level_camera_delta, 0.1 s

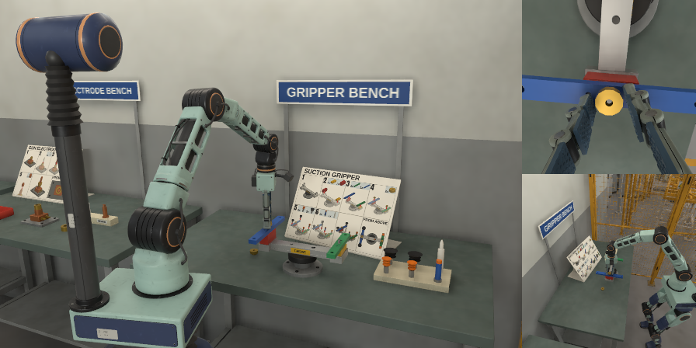R 7 569 1544, 0 100 3, -10 3 -99, 37. Base. Camera 1581, -1 25 97, 100 3 0

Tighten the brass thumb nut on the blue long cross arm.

R501499500500448498500 B500500500
